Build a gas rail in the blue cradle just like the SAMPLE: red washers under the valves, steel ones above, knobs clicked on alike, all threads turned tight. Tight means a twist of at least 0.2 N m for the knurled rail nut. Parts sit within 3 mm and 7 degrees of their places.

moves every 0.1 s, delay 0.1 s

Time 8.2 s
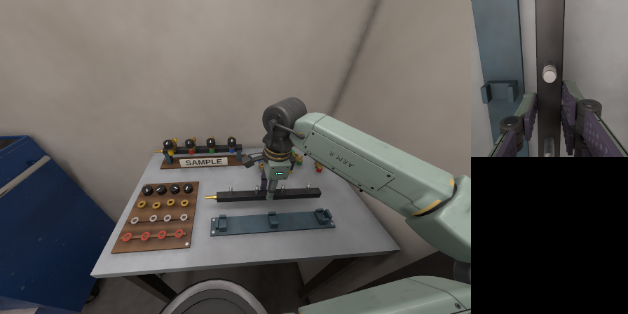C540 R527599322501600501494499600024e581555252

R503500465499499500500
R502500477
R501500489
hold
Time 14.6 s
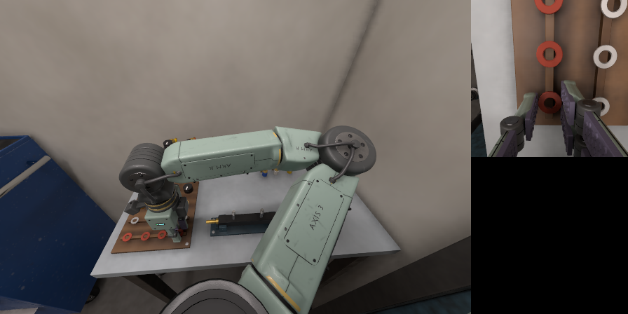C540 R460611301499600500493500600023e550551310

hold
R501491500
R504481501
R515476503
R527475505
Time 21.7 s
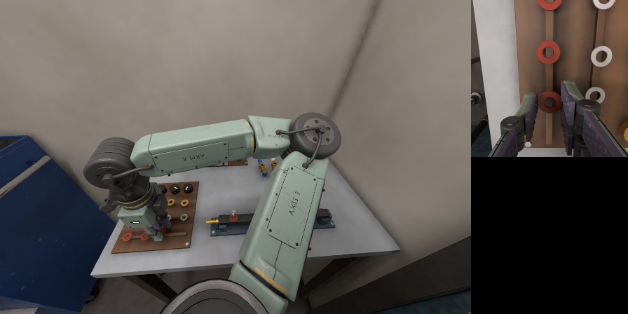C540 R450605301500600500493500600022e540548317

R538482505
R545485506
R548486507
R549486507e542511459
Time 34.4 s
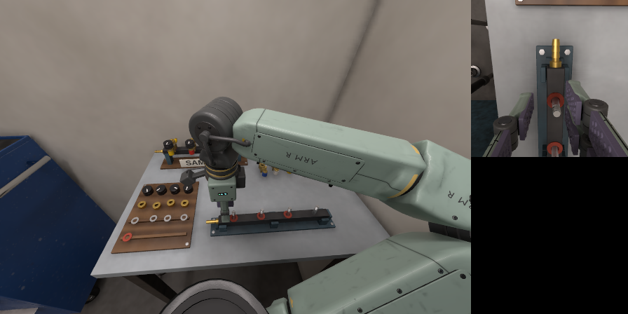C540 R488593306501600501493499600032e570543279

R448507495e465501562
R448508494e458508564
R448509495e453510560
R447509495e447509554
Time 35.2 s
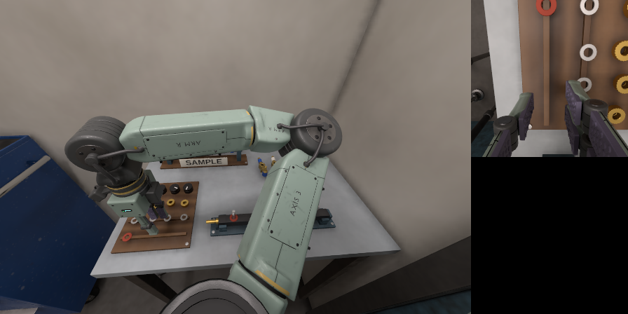C540 R443599301501600500493500600032e527547322

R452508495e446512522
R463510497e460511515
R478514499e477506507
R491513500
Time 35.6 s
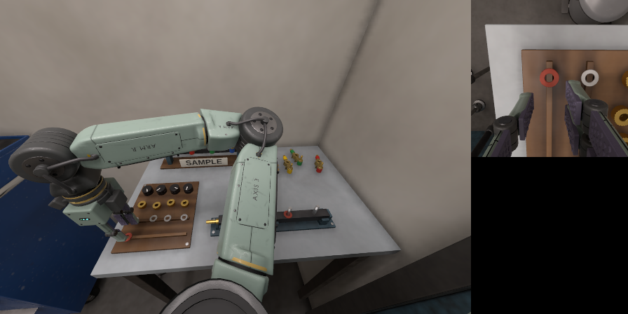C540 R425604299501600500493500600032e509550329

hold
hold
hold
R500506500
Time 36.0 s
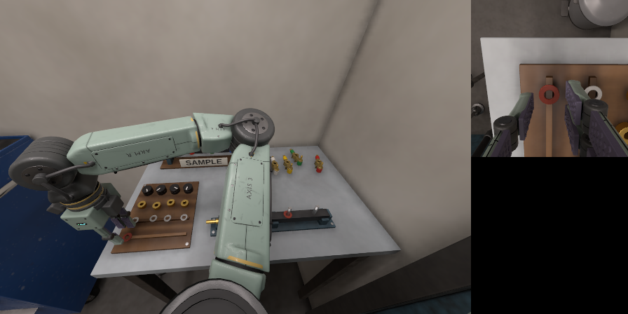C540 R424606299500600500493500600032e509550329

R501512500
R501514500
R500511500
R500507500
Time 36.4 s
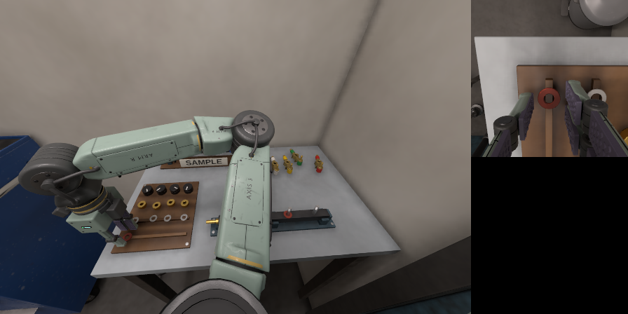C540 R424611299500600500493500600032e509552330

hold
hold
R500499500499500500489
hold
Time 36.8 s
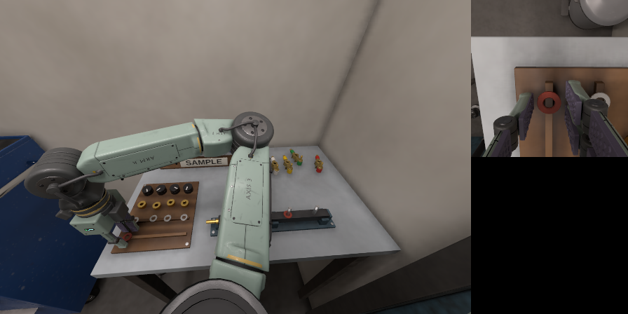C540 R424612299500600500493500600032e509553330

R500500500500500500500
hold
hold
hold
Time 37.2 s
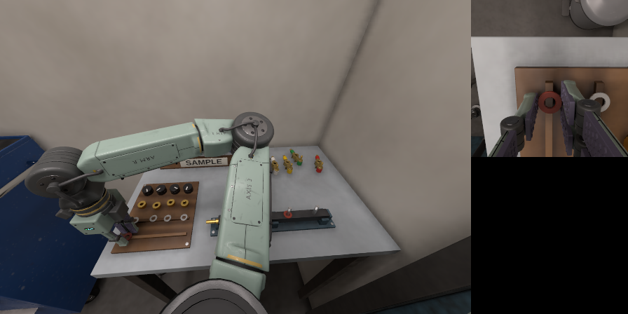C540 R424612299500600500493500600023e509553330

R501491500
R504481501
R516478502
R529481503
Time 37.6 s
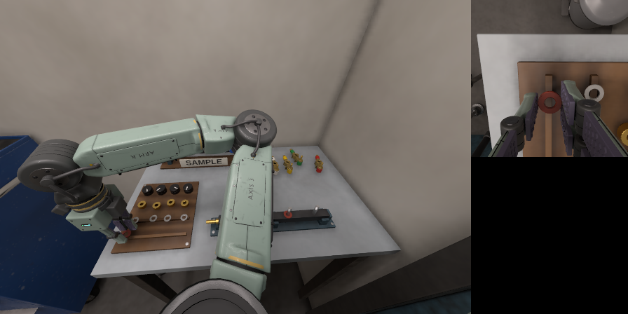C540 R427605299500600500493500600023e513551329

R541486505
R548489506
R553491506
R554491506
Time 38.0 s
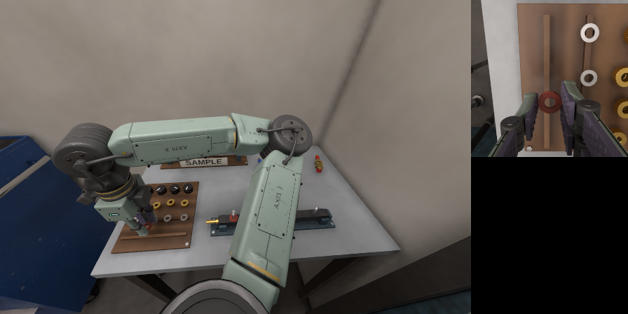C540 R447600301499600500493500600023e534554322

R552491506e554510470
R553491506e555501459
R553491505e554494449
R553490505e550493443
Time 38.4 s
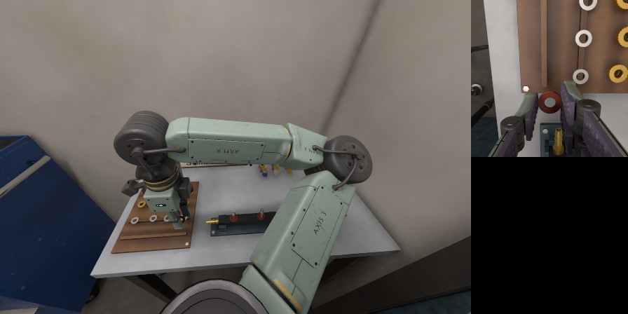C540 R469596304499600500493500600023e558555305

R553491506e544498441
R554492506e539496435
R553494506e532495433
R554496506e525496433
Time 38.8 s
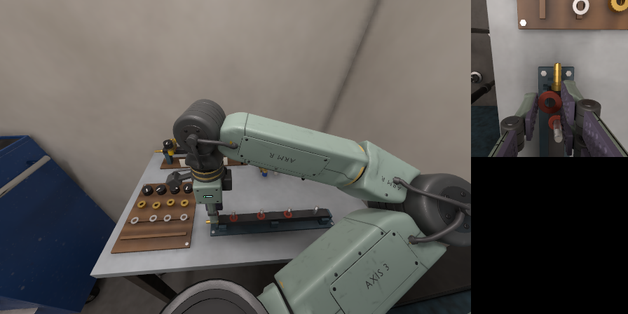C540 R492592306499600500493500600023e575554277

R553498506e517493433
R553499506e511495438
R554499506e506497443
R553500506e502496449
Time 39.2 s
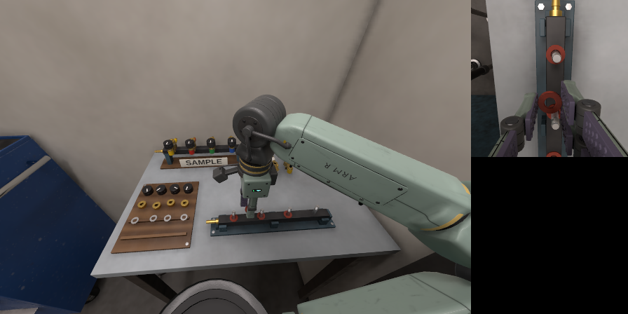C540 R515592309499600499493500600023e581553251

R554499507e500497455
R554499506e498499465
R554500506e503515479
R553499507e508530492
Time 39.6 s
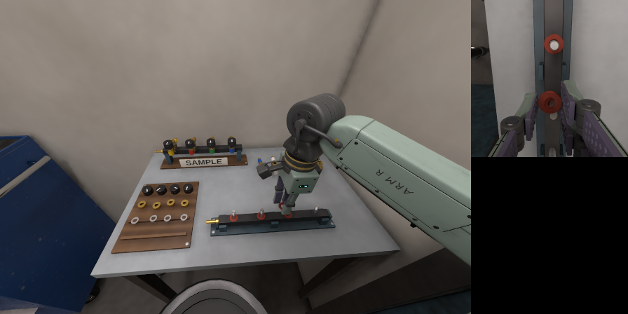C540 R539591311499600500493500600022e581555235

R549500507e508532499
R543501506e506528504
R529505504e504521504
R516509503
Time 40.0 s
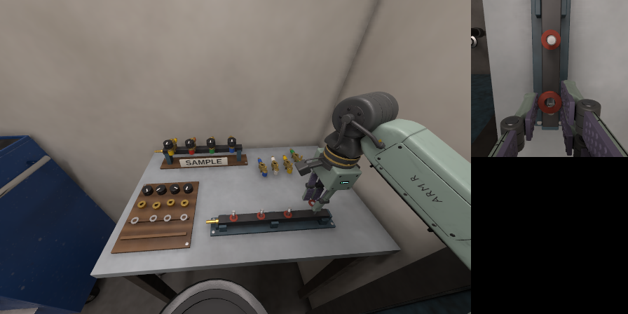C540 R557592313499600500493500600022e584568235

R506507502
hold
R500500501
hold
R500501501
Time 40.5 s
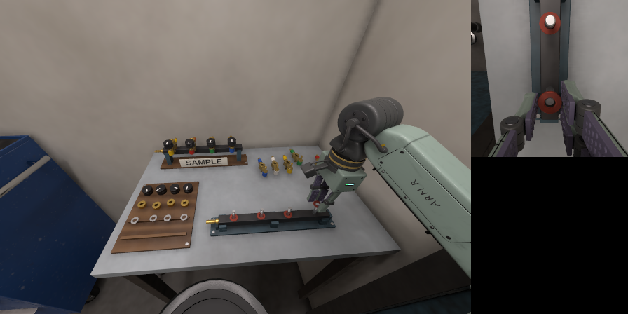C540 R558594313500600500493500600022e584569235

R501504501
R502508500
R502513500e502516501
R501517500e502519502
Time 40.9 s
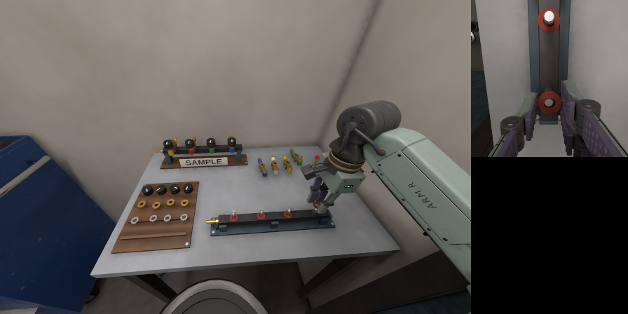C540 R559597313500600500493500600023e585572235

R500519500
R500517500
R500511500
hold
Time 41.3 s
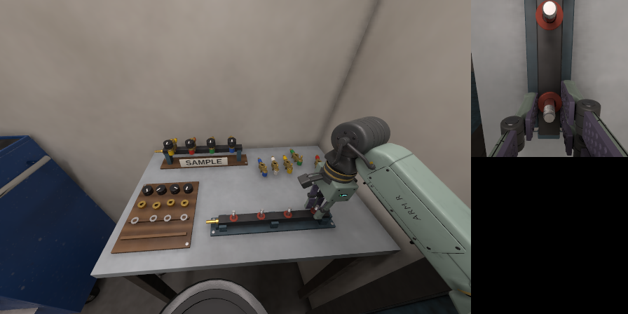C540 R559604313500600499493500600022e585577234

hold
hold
R500500500500500500510
hold
hold
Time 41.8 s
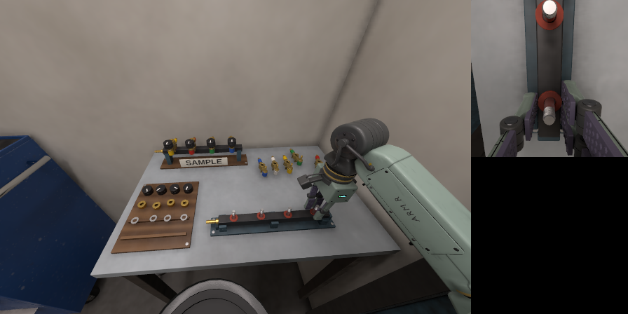C540 R559604313500600500493500600030e585577234

hold
R500495500
R500486500
R499478502500501500500e499480502
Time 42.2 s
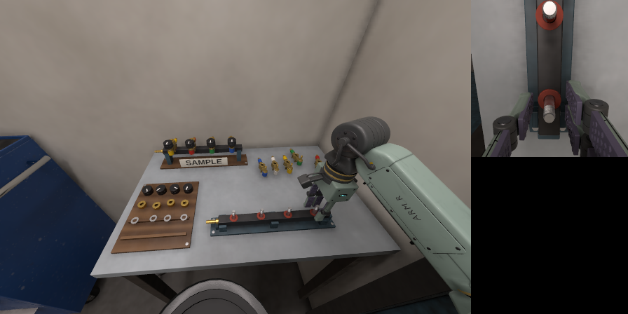C540 R559601313500600500493500600032e585576235

R497474506500502500500e497467501
R494478511500507500504e495462504
R491488515500513500500e494464506
R489496520500516500500e493465509
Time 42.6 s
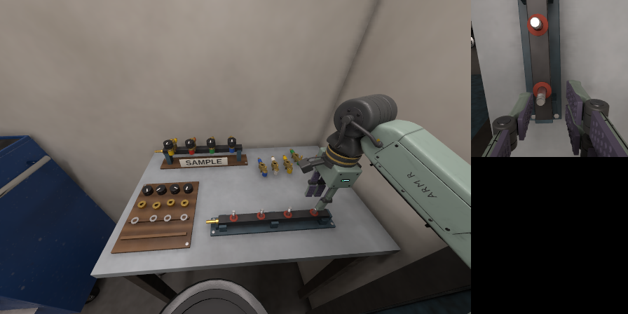C540 R557592318500600500503500600036e583561237

R489499523500514500500e493471514
R488500524501513500500e495481519
R487501524501514500500
R487502523501515500500
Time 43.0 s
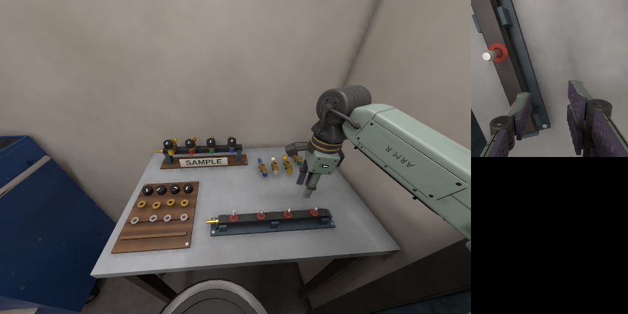C540 R551592328500600500525500597036e581551245

R488502523500517500500
R488502523500518500500
R488502522501518500500
R488502523501518500500
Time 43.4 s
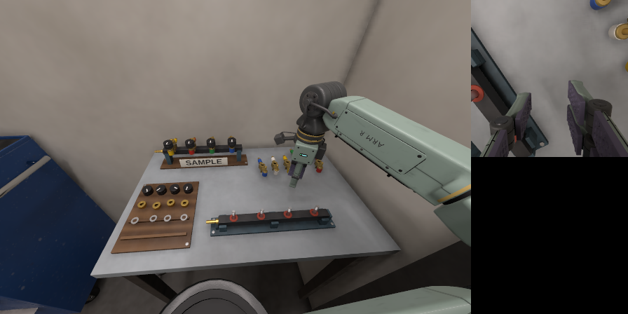C540 R546593338500600500549500587036e578547255

R488501523501518500500e497503526
R488502523500518500500e498507527
R488502523500518500500e495501525
R488502523500518500500
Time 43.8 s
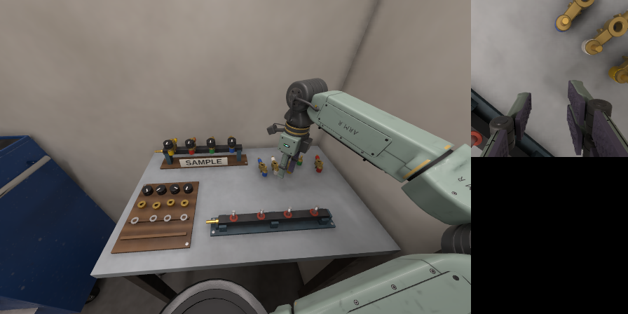C540 R541594348500600499571501571036e576547266

R488502523501518500500
R488502523501518500500e492498522
R488501522500518499500e492501523
R488501523500518499500
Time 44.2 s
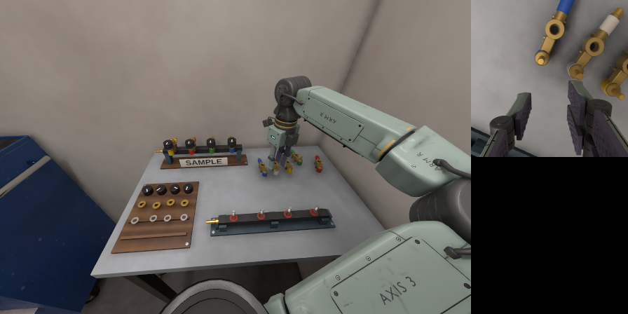C540 R536595358500600499587500549036e572546276

R488502523501518500500
R488502522501518500500e490500521
R488503522500518500500e491508524
R489507519500515500500e494512521
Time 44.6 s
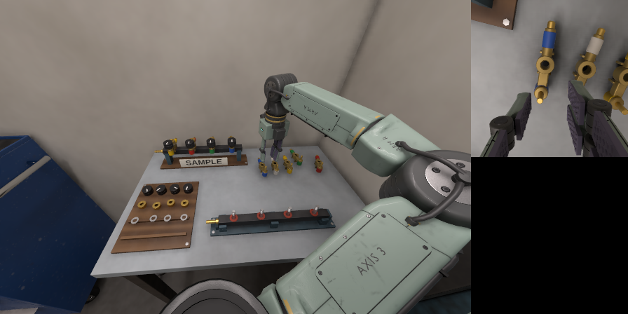C540 R531595367500600499597500524036e568546286

R493512513501509500500e497510514
R497511507
hold
R500501500500500500500
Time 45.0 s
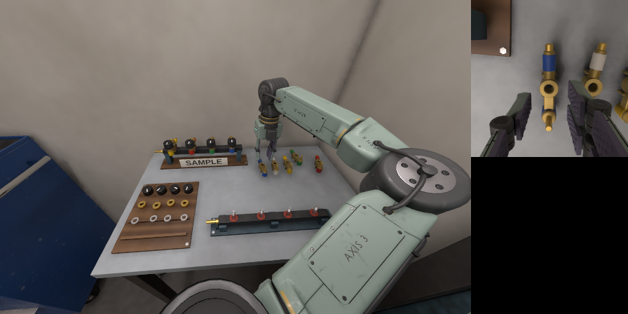C540 R529600371500600500599500516036e567550290

R500500499
hold
hold
R500509500
R500518500
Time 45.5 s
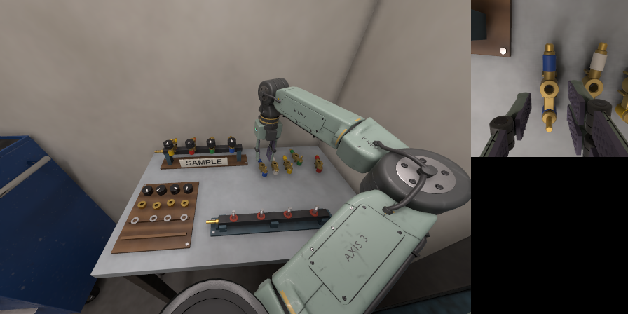C540 R528600371500600500599500516036e567550290

R500522500
R500520500
R500518499
R500515500
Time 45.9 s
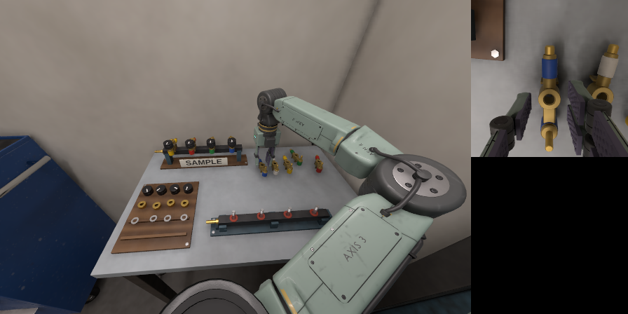C540 R529608371500600500599500516036e568553290

R500509500
R500503500
hold
R500500500500500500480
hold
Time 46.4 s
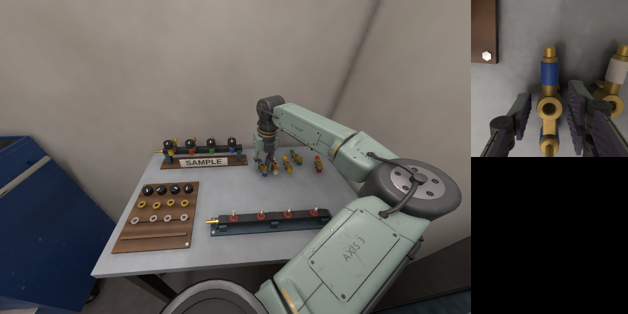C540 R528612371500600500599500516036e569555290

hold
hold
hold
hold
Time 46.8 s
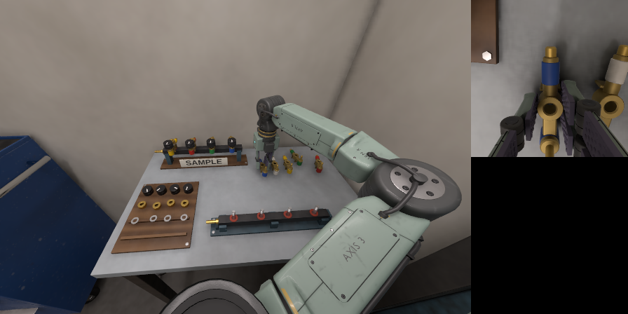C540 R528612371500600500599500516023e569555290

R500500500500500500492
hold
hold
hold
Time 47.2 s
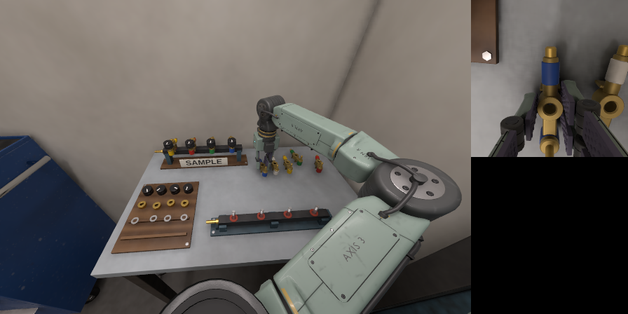C540 R528612371500600500599500516022e569555290

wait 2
Re501505501
Re503512501
Re504519503
R500498500e503517503
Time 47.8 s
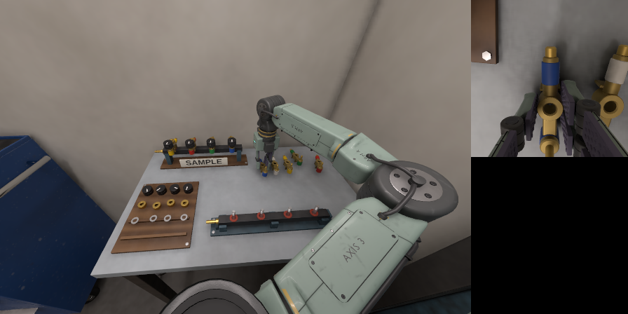C540 R529612371500600500599500516022e570560291

R500491500e500501500
R500481500e498488497
R501468498
R503461493
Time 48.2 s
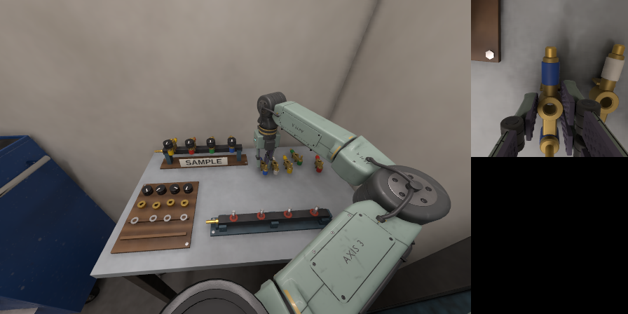C540 R529607371500600500599500516022e569557291

R510466481500501500500
R517477469
R522486460500502500500
R524491456
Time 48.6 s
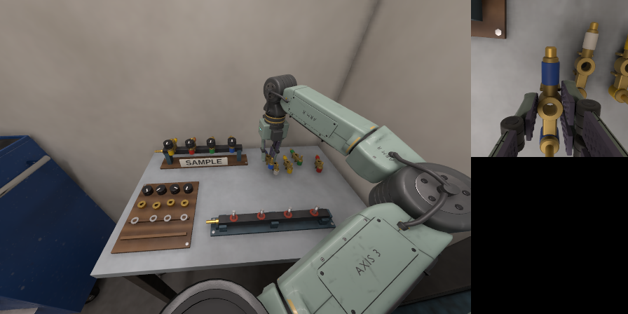C540 R534594361500600501599500515022e574552279

R524493454499502500500
R524493454499502500500
R524493455499502500500
R524493454499502500500e510509454
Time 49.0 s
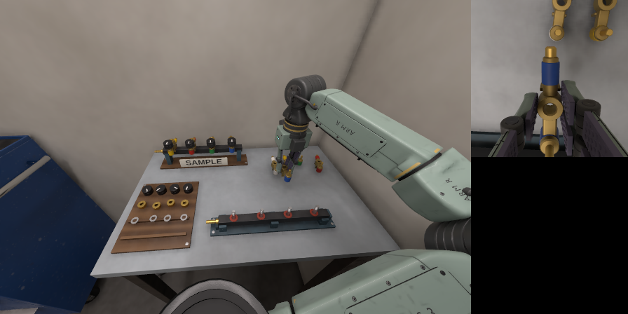C540 R543592344501600501599499512022e579552264

R525494454499502500500e509516456
R525496454499502501500
R522498459499502501500
R519500463499502500500e502517467
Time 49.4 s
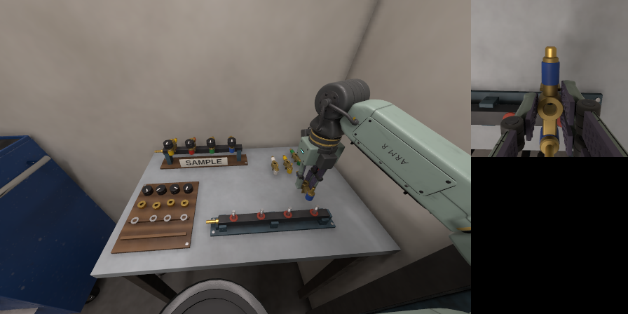C540 R554589322500600501600500509022e582558239

R512506476e505529485
R507512488e505529497
R503509497e503517503
hold
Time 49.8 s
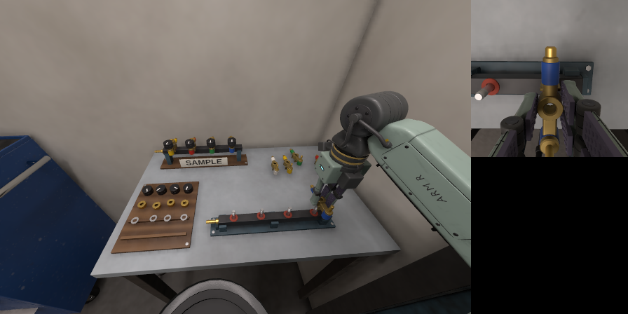C540 R559593313500600500600500507022e584569235

R499499500
hold
R500500500
R500503500
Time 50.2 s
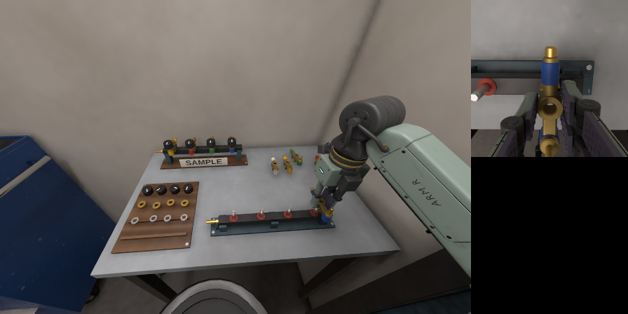C540 R559593313500600500600500507022e584569235

R499508499501499500500
R499513499e502518500
R499515500e502519502
R499516501e501514502
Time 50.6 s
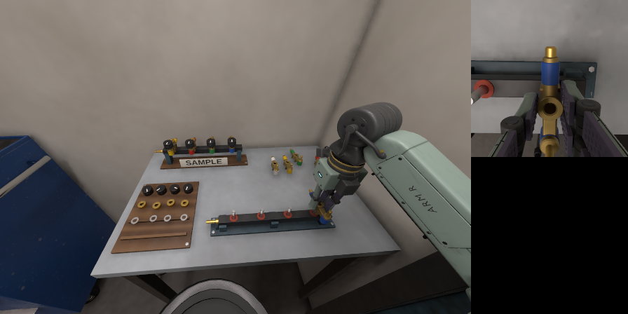C540 R559597313500600501600500508022e585573234

R500514500
R500509499
hold
hold
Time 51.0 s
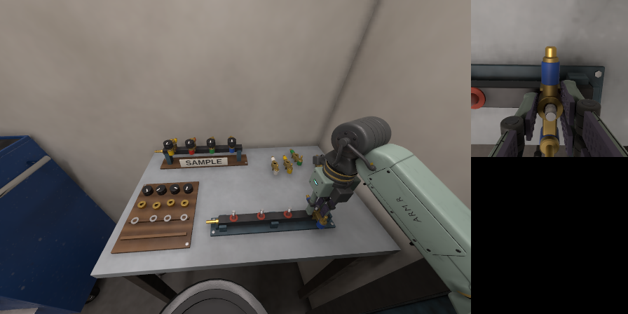C540 R559602313500600501600500508022e585578234

R500501500500500500510
hold
hold
hold
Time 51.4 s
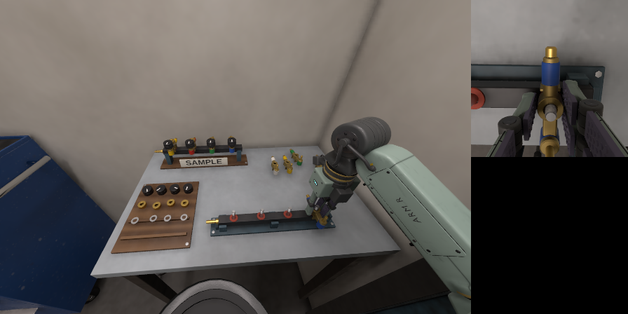C540 R559603313500600501600500508033e585578234

hold
hold
R500494500
R500484500
R501475503e498475504
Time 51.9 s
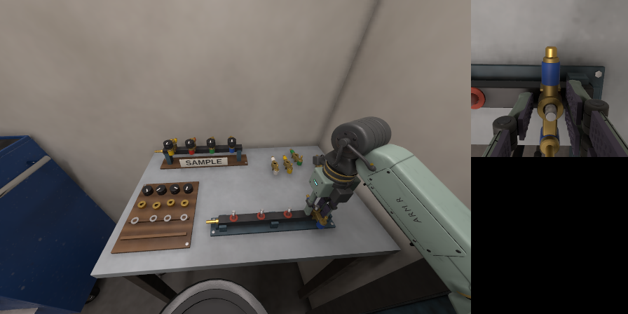C540 R559602313500600501600500508033e585577234

R501470509e496461503
R503475521500500500503e493451507
R504489536499499500500e490448518
R507500548500498500500e491461531
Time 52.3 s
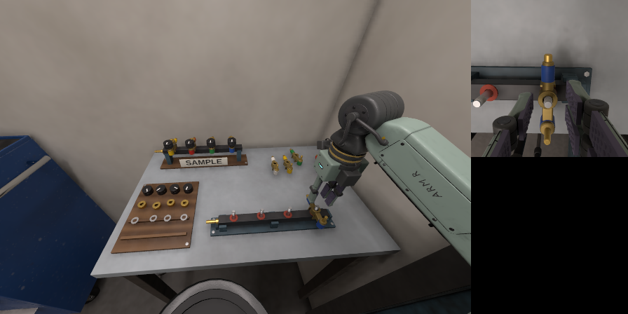C540 R560590320500600501600500508034e582557239

R508504553501498500500e495483542
R508505555501498500500
R508507557500498500500
R507507555500498499500
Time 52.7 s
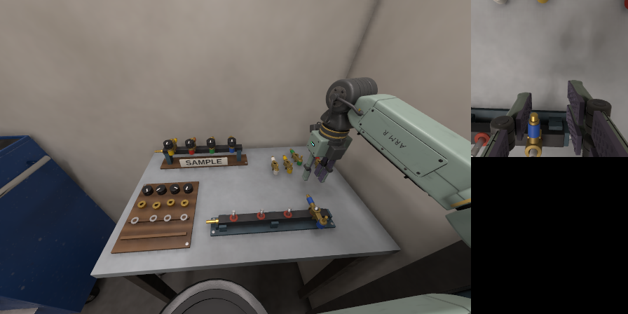C540 R563591343499600500599501512036e580552260

R507506555501498499500
R508506557501498499500
R508507557501498500500
R507507554501498500500
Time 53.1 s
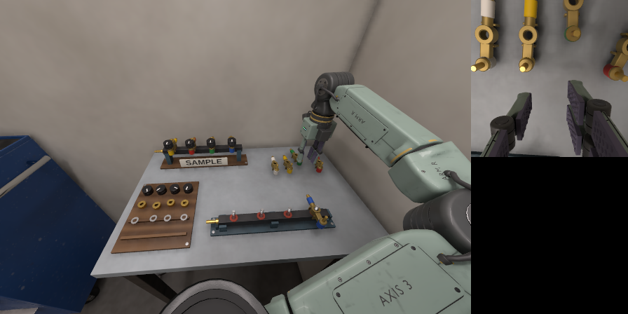C540 R566594366500600499599500514036e573554282

R507507550501498499500
R506510540
R503515525500499499500
R502515511
